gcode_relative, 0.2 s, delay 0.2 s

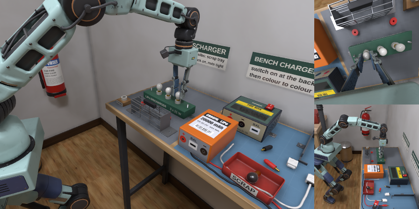R 628 66 84, -1 0 -100, -37 93 0, 24. Base. Camera 271 -541 417, 34 80 -49, 92 -38 3

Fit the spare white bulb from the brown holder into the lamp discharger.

G91 G1 X0.0 Y0.0 Z0.0 A0.0 B0.0 C0.0 S41.8
